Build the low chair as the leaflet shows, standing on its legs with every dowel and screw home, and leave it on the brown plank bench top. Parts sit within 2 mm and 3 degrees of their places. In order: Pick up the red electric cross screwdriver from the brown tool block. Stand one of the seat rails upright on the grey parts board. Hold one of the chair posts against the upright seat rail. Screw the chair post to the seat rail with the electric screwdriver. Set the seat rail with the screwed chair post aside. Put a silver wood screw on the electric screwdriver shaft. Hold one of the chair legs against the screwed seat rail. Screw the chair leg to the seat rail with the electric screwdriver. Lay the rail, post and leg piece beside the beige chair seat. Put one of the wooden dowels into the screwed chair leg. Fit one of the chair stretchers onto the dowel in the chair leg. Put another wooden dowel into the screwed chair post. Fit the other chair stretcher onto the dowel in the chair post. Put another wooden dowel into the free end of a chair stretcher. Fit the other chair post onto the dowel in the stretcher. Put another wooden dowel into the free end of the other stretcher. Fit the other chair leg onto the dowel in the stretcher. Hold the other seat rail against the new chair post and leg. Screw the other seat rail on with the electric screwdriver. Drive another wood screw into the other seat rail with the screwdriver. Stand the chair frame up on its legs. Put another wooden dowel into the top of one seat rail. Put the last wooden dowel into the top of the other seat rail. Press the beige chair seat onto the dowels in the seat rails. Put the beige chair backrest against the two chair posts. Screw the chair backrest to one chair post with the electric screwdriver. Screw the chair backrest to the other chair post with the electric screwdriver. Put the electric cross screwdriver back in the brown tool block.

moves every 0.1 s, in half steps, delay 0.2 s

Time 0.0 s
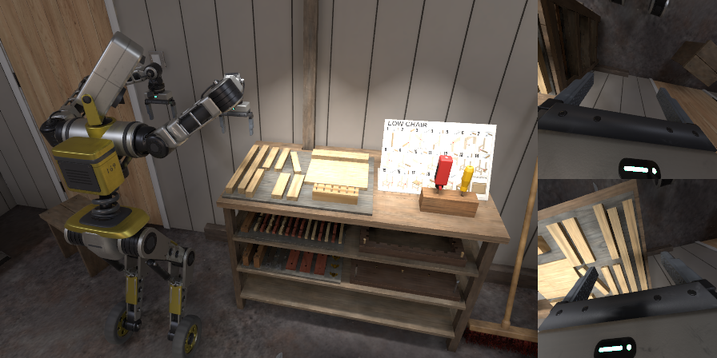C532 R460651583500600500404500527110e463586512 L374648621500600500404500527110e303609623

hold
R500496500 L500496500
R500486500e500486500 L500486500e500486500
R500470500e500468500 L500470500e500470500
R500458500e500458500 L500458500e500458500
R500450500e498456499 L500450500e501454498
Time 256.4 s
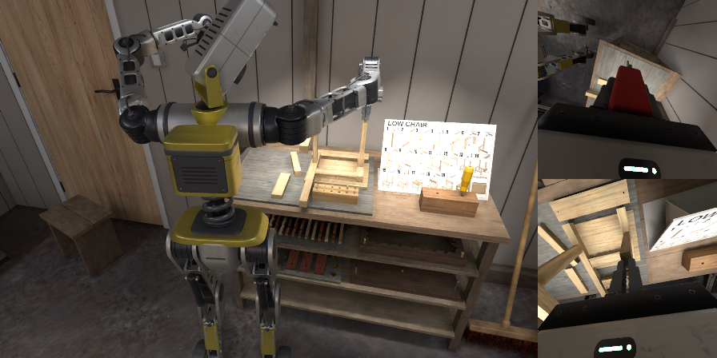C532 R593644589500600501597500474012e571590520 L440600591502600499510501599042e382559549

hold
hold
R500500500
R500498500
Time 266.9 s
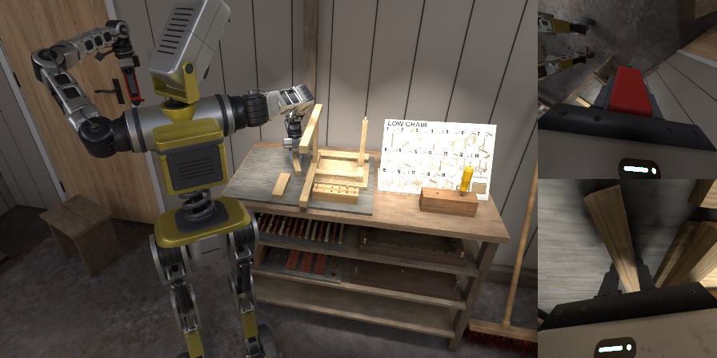C532 R522707611501597474600500506029e525610567 L366600577502600500463501593042e335559513

R496432499500494497500
R485418496499478489500
R472406493498458480500e520458485
R459400493499442479500e516462490
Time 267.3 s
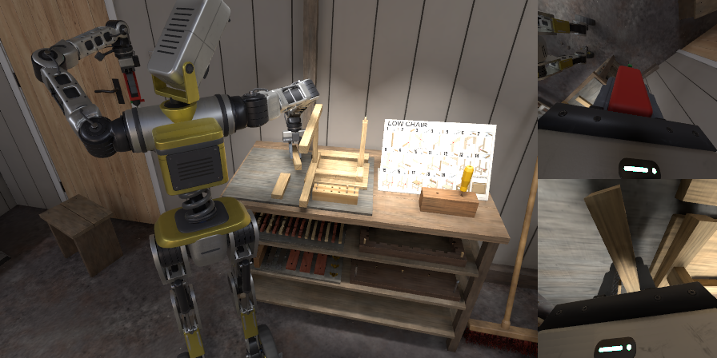C532 R522694611504597475599498510029e531601565 L367600577502600500463501593042e335559513

R449400490500432482500e505458494
R440404488499426489500
R436408487497424495500
R433410484494422501500
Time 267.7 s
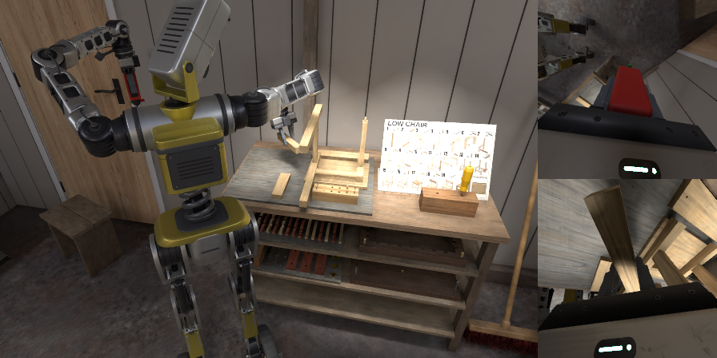C532 R512672609528594483583484553029e533593562 L366600577502600500463501593042e335559513

R428410480492422506500
R425412478491424514500
R424412477489424520500
R423414474487426526500e502468491
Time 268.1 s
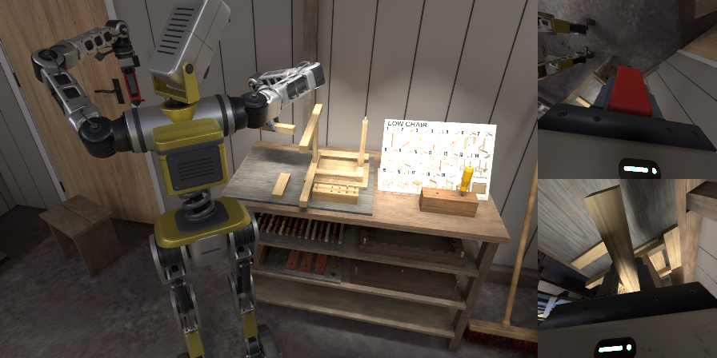C532 R496652606532595499538488592029e534587561 L367600577502600500463501593042e335559513

R423414471487428528500e498466493
R427418469487436528500e495472496
R436426471489450527500
R454444481492470519500
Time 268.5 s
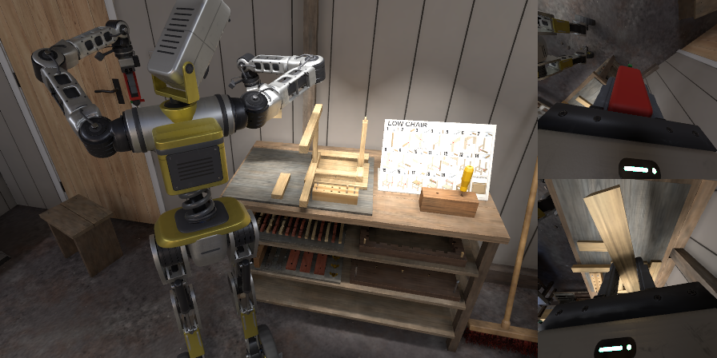C532 R478631599510599503479499598029e534580559 L367600577502600500463501593042e335559513

R470462489495486509500
R487482494497494503500
R496494499
R500500500
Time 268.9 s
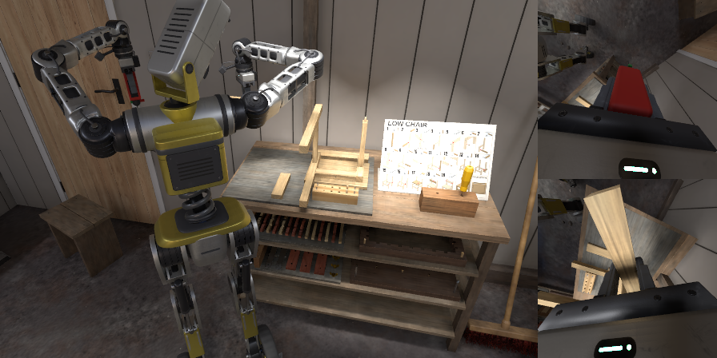C532 R471622596501600500464500593029e532578560 L367600577502600500463501593042e335559513

hold
R500500500 B499500499
B499500493
B500500482
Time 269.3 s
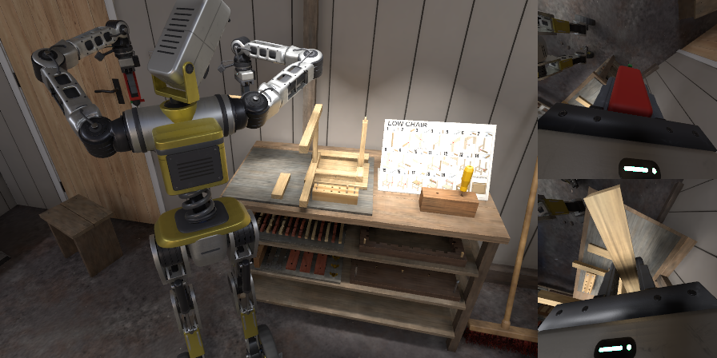C532 R471622596500600500464500593029e533578560 L367600577502600500463501593042e335559513

B501500468
R503500500 L503498503 B500500455
B500500445
B500500437
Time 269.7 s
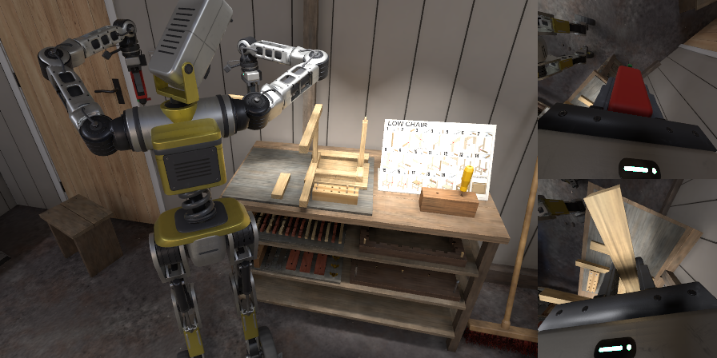C532 R484622591500600500475500597029e540578551 L379600585502600500474501597042e339559522

L501498498 B500500431
R503500500 B500500428
R501500498500502500500 B500500427
B500500427
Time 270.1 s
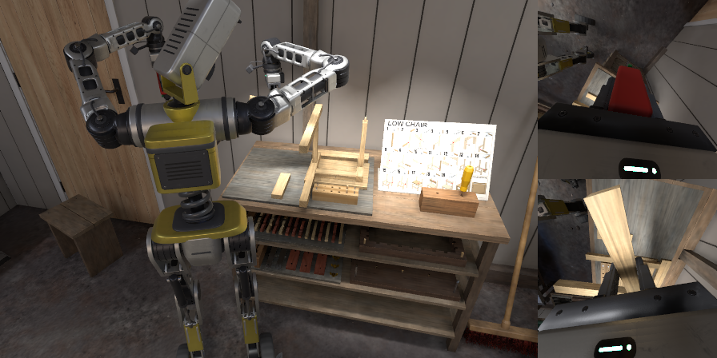C532 R505622580500600500493500600029e553578527 L400600593502600499492501600042e351559541

B500500431
B500500438
B500500446
B500500456
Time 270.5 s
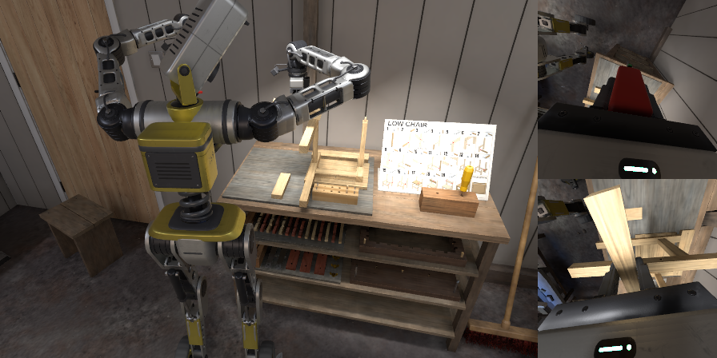C532 R526622563500600500516500599029e562578501 L426600598502600499514501599042e367559558

B500500468
R499498502 B500500482
R499498502500498500500 L497498500
hold
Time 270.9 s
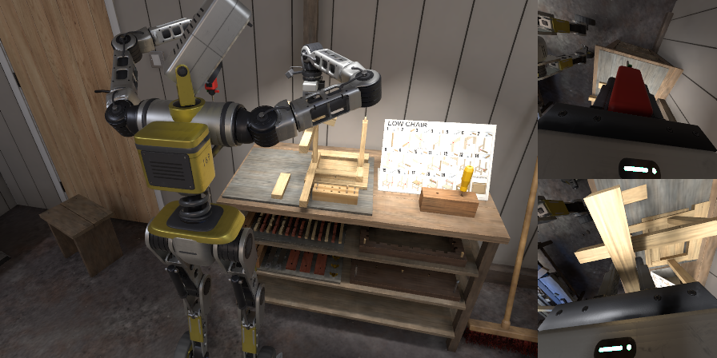C532 R534622553500600500526500597029e564578488 L439600599502600499524501597042e376559565

R499500502 L497498500
hold
hold
hold
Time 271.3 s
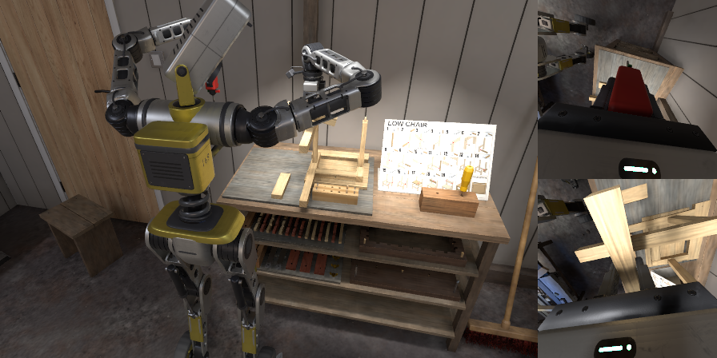C532 R534622554500600500525500597029e564578489 L438600599502600499524501597042e375559565

R513502506500506503500
R527504514499514507500
R541504523499530514500
R548504529498550522500
R550502530496564527500
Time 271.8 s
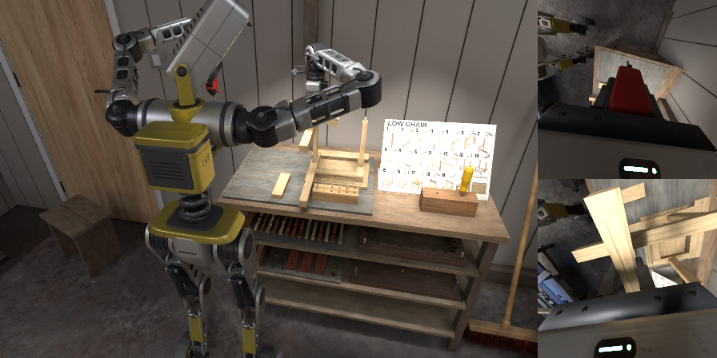C532 R538623556496600500532502595029e564579489 L438600599502600499524500597042e375559565

R549502532496570530500
R544500531496572527500
R541500528493572528500e500504503
R540500527491574526500e500504503
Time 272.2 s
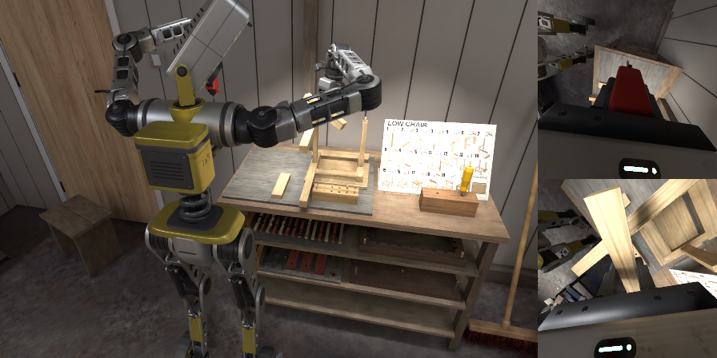C532 R549623563475597504572516568029e564582490 L438600599502600499524500597042e375559565

R540500527491574526500e502508504
R538502526490572528500e500504503
R538502526489572527500e500504503
R537500527487574526500
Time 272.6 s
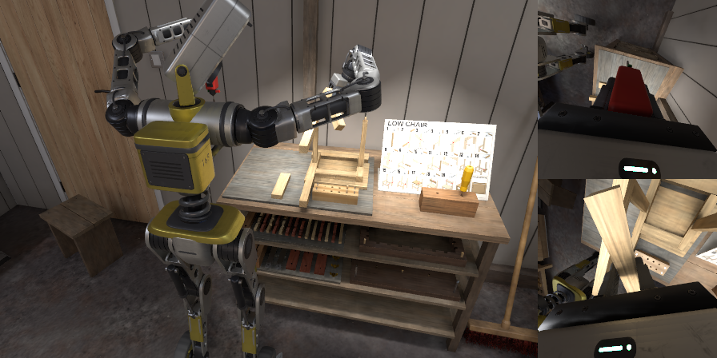C532 R558624569460590516591537518029e564583491 L438600599502600499524500597042e375559565

R538502526486574527500
R538502523486574527500
R538502523486574527500
R539504522484572526500
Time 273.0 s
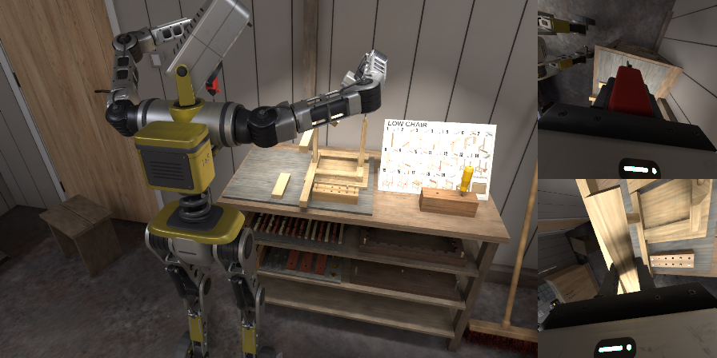C532 R566624575455584531576554464029e565585491 L438600599502600499524500597042e375559565

R538504520484572526500
R538504520484574526500
R539504519483574525500e499494494
R540506517483574525500e500492500
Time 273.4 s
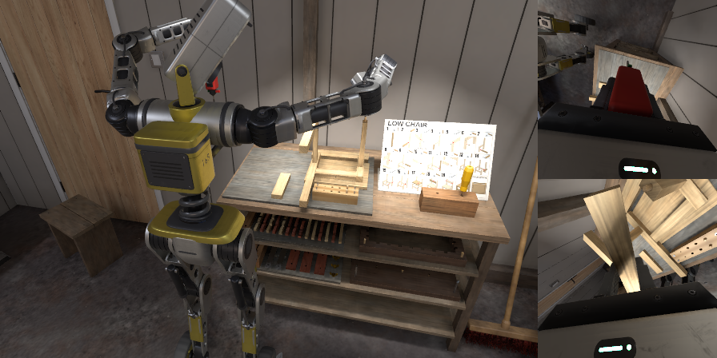C532 R575625580460579546532559426029e565586490 L438600599502600499524501597042e375559565

R537506517481572523500e496490502
R537508515481572523500
R537508512481574523500
R536508509480574522500
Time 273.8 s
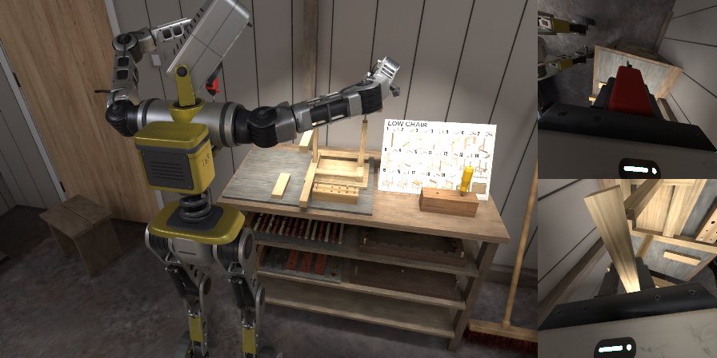C532 R583627584473580553476548416029e565584491 L438600599502600499524501597042e375559565

R536508509480574522500
R534510509478574521500
R533512507478574521500
R533512504476574519500e483502546
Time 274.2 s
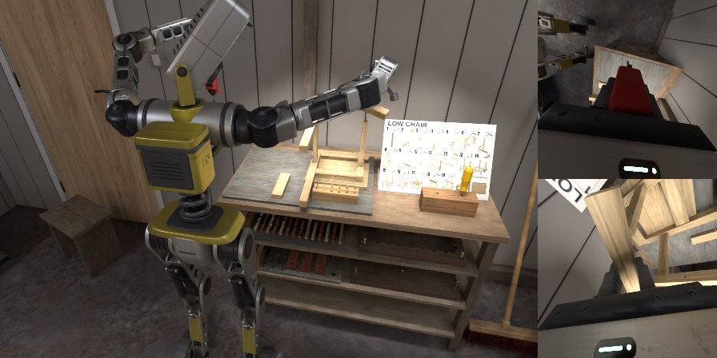C532 R592629586491586550421525443029e563581495 L438600599502600499524500597042e375559565

R532512502476574519500
R528516500478574518500
R526516500477568515500
R518516500484550510500
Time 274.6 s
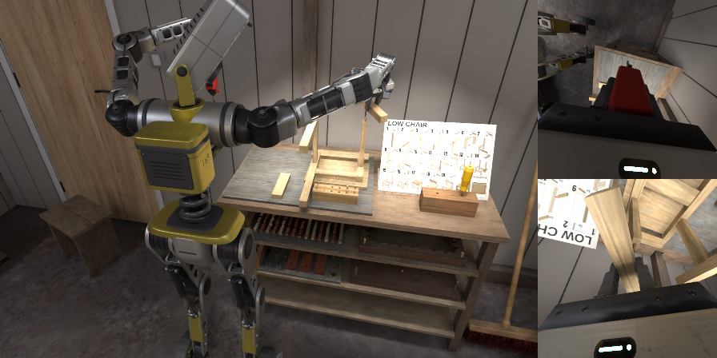C532 R599632587501593538401507486029e558582507 L438600599502600499524500597042e375559565

R509516502489532507500
R506510499495516503500
hold
hold
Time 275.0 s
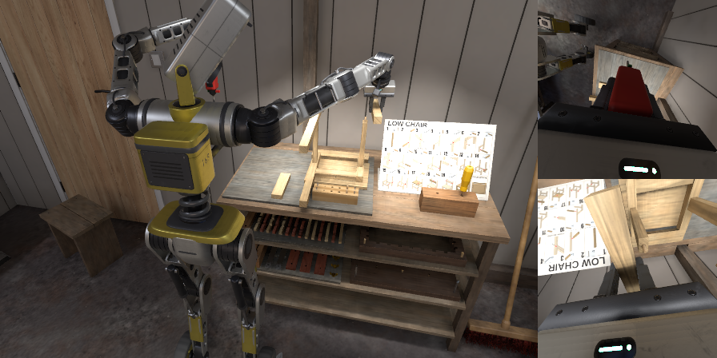C532 R602635587505597526402500520029e551587520 L438600599502600499524501597042e375559565

R501498498
hold
R500500500
hold
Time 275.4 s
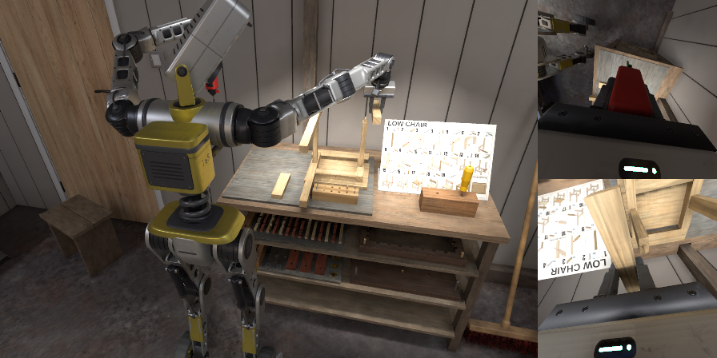C532 R602635587505596526402500520029e551587519 L438600599502600499524501597042e375559565

hold
R490500502
R479502506
R471502507
R465502508
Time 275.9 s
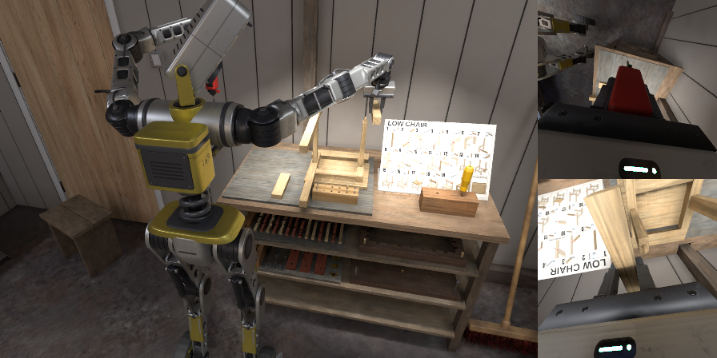C532 R601636588505597526402500520029e553585517 L438600599502600499524501597042e375559565

R469504506
R478506505
R487512503
R497514500
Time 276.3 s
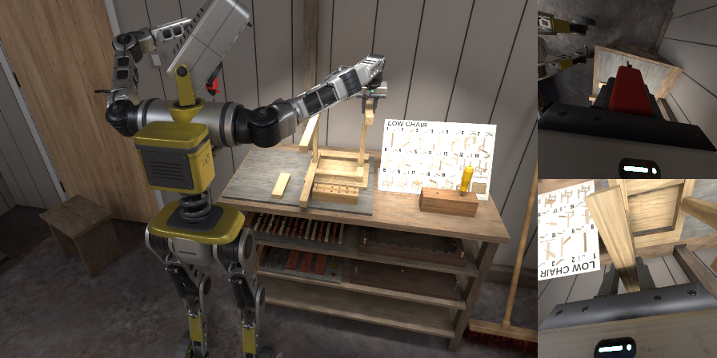C532 R594637589505597526402500520029e555582513 L438600599502600499524501597042e375559565

R501516498
R500516500
hold
hold
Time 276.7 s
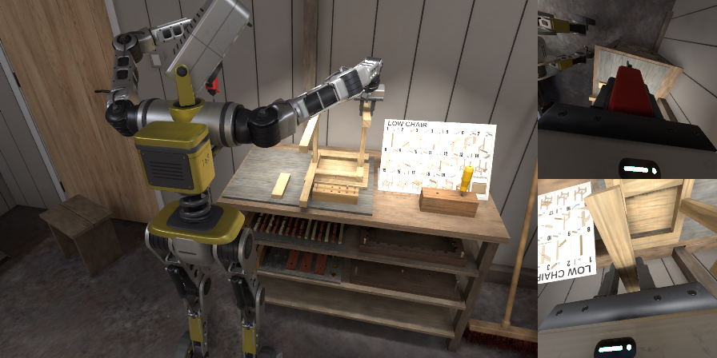C532 R593639589505596526402500520029e555583512 L438600599502600499524500597042e375559565

hold
R502518501
R502526501
R502530501
R502536501
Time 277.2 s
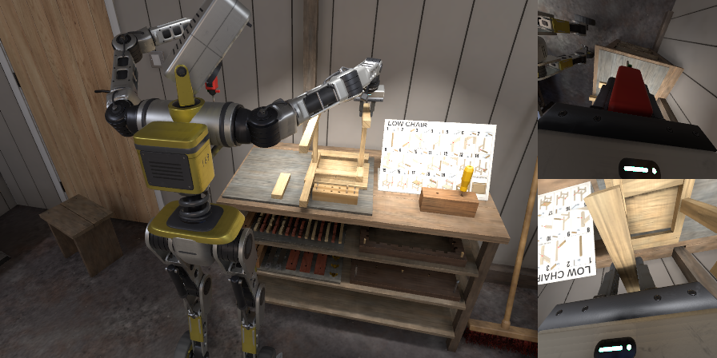C532 R593640589505596526402500520029e555583513 L438600598502600499524500597042e375559565

R502540501
R503544500
R503548500
R501550498
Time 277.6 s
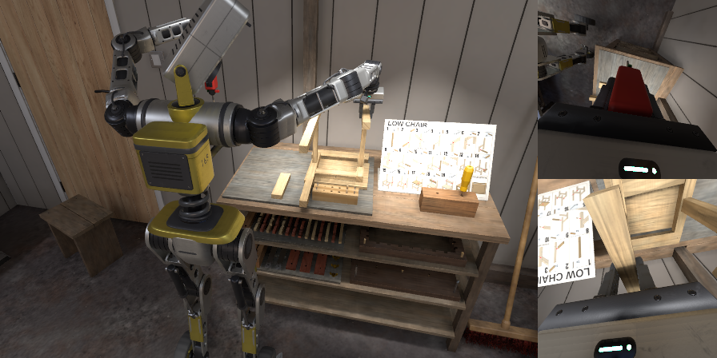C532 R593642590506596527402500520029e556584512 L438600598502600499524500597042e375559565

R501548498
hold
hold
R501548498
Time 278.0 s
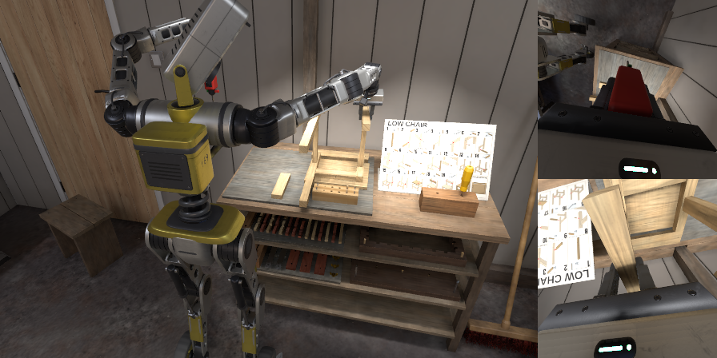C532 R593643590506596528402500520029e556585512 L437600598502600499524500597042e375559565

R501550498
R501552498
hold
hold
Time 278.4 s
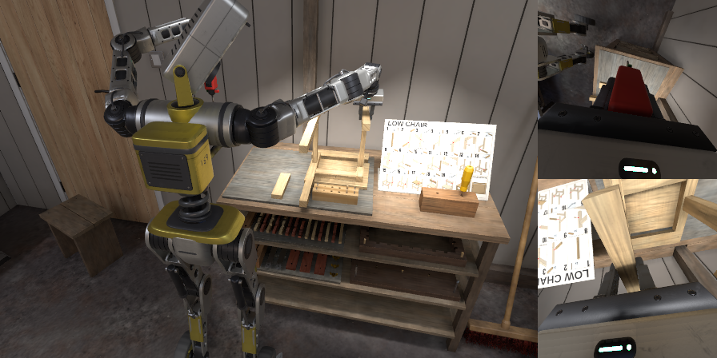C532 R593643590506596529402500521029e556585512 L437600598502600499524500597042e375559565

hold
hold
R503554497
R503556497
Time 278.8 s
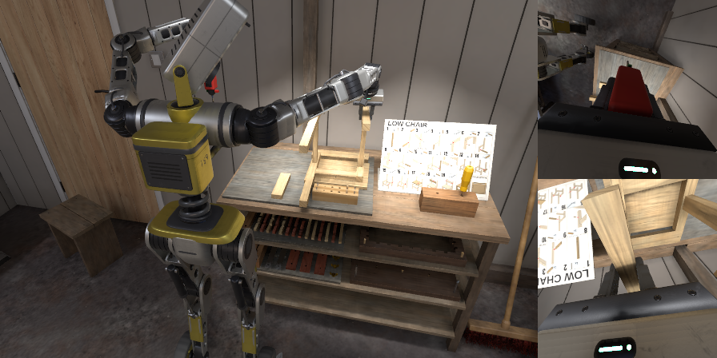C532 R593643590506595529402500521029e556585512 L437600598502600499524500597042e375559565

R501560498
R501560498
R503560497
hold
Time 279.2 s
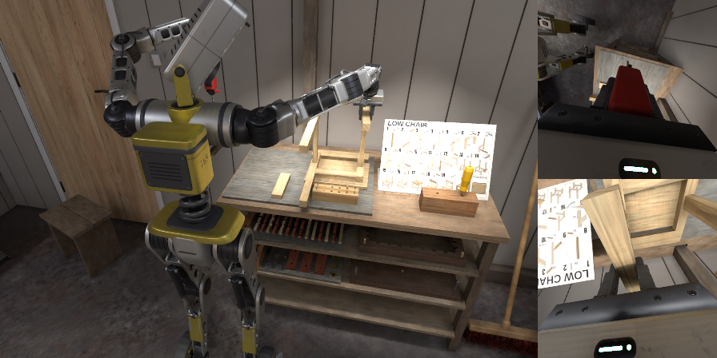C532 R593644590506595529402500521029e556585512 L437600598502600499524500597042e375559565

hold
hold
hold
R501530498496500502500 L509486508
R501506498500500500515 L508472506
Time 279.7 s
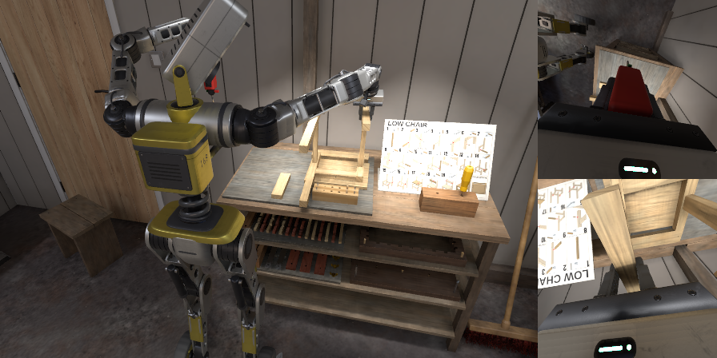C532 R593644590506595530402500520029e556585512 L437600598502600499524500597042e375559565

R501500498 L506466502
L500466500
R497496500 L498478499
R498496499
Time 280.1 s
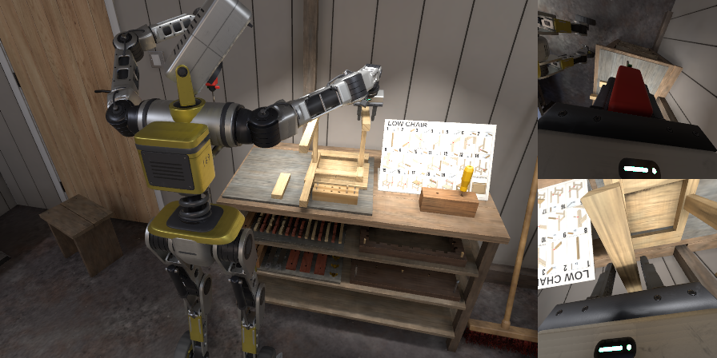C532 R594644590506595530402500521044e557584509 L438594599502600499524501597042e377557564

R500488497
R499476492 L500500500
R497460485
R498448483
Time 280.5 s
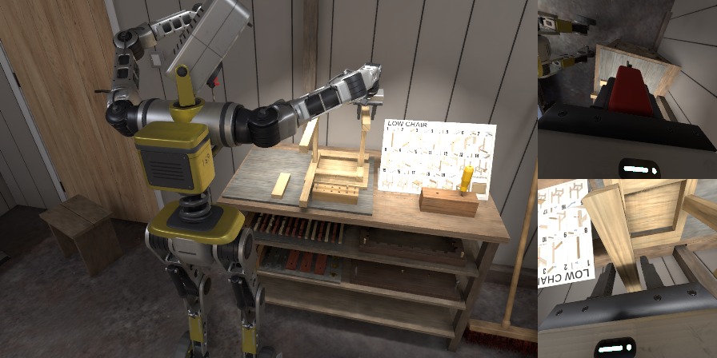C532 R593641589506595530402500520044e558582508 L438592599502600499524501597042e377556563

R500448490
R503452497
R500460500
R496470499
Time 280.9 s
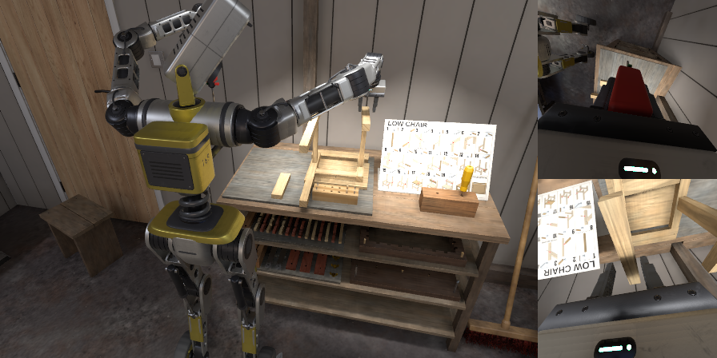C532 R593631587506595530402500520044e558578506 L438592599502600499524501597042e377556563

R497484497
hold
hold
hold
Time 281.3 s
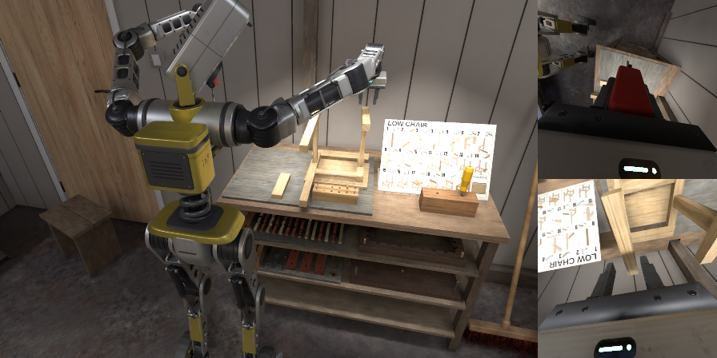C532 R593625586506595530402500520044e557576505 L438592599502600499524501597042e377556563

hold
hold
hold
L498496499
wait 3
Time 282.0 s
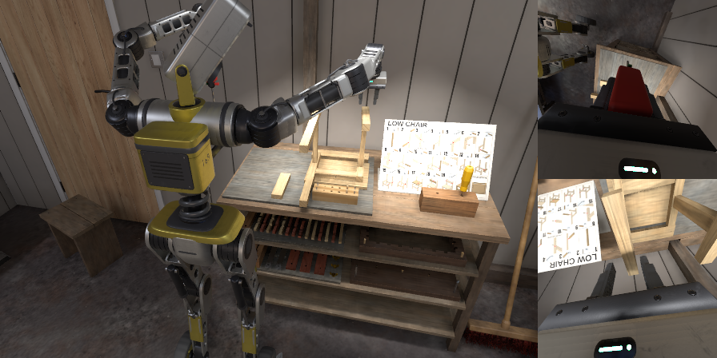C532 R593625586506595530402500520044e557576505 L438592599502600499524501597042e377556563

hold
B500500496
B500500489
B500500480
R501500498 L504498498 B500500472
B500500465
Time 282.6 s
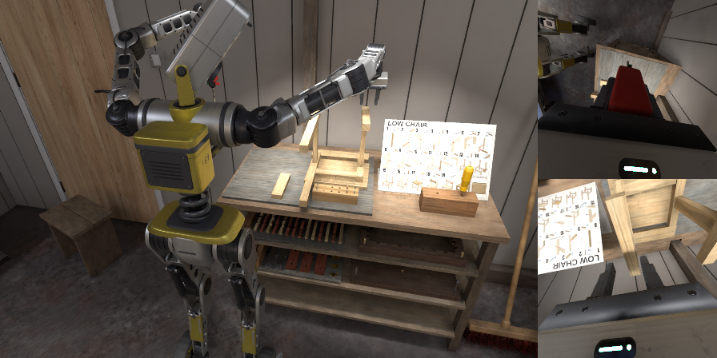C532 R595625583507595529403500523044e558576501 L441592599502600499526501597042e380556565

R501500496 B500500457
B500500450
B500500444
B500500439
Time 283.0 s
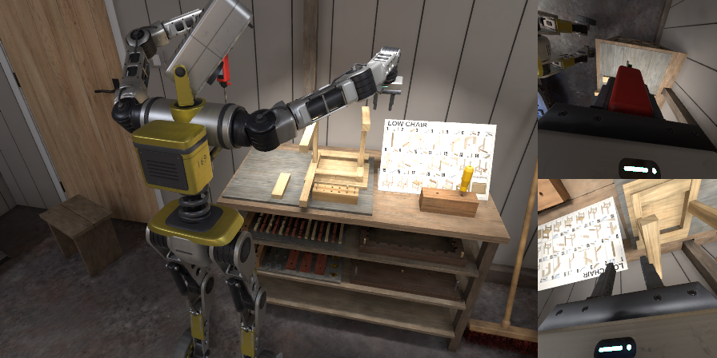C532 R607625563510595528406500534044e561576485 L455592597502600499537501593042e392556572

R501500498 B500500434
L501498498 B500500429
B500500425
B500500423
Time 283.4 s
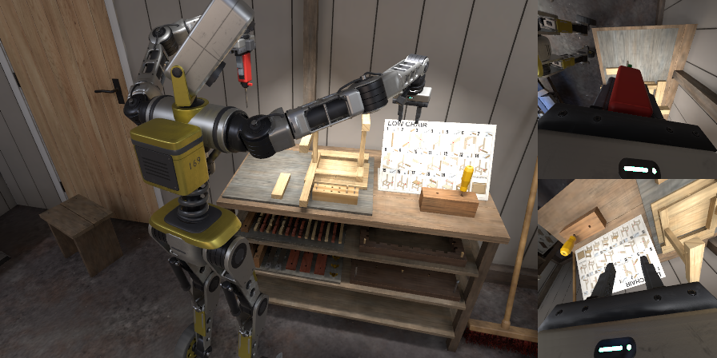C532 R620625528516595526414500552044e560576459 L479592591501600498554501584042e413556579

B500500421
B500500419
B500500419
B500500419
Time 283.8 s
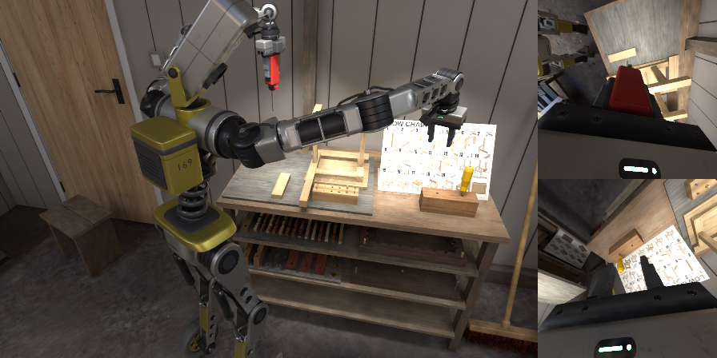C532 R628625482521595521429500571044e553576430 L505592577501600498573501568042e439556581

B500500420
B500500423
B500500426
B500500429
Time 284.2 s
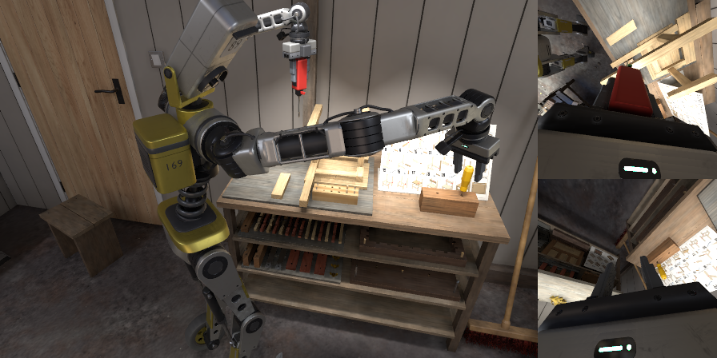C532 R623625435526595516449500586044e538576403 L528592557500600498588501548042e464556577

B500500433
B500500438
B500500444
B500500450
